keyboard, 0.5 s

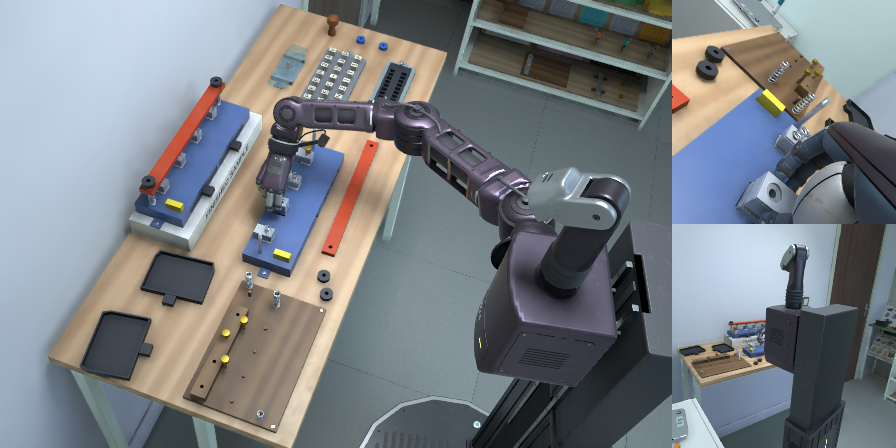R -23 1233 957, 0 100 -2, -31 -2 -95, 18, tips 11 24 104, 19 54 105, 4 55 105, -9 36 47, -18 35 43. Base. Camera 1284, 7 80 59, 100 -8 0

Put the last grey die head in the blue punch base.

> d1 f6 s1 e2 j1 x15
